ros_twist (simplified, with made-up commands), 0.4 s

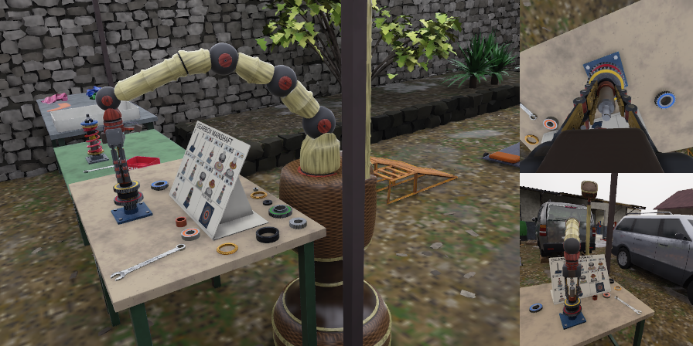R 758 -200 158, 0 0 -100, -28 -96 0, 35. Base. Camera 985 1333 670, -42 -84 -35, -88 48 -7

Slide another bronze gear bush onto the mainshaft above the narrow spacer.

twist: {linear: {x: 0.000, y: 0.000, z: 0.000}, angular: {x: 0.00, y: 0.00, z: 0.00}}
gripper: {position: 0.049}
cmd_vel: {linear: {x: 0.000, y: 0.000}, angular: {z: 0.000}}
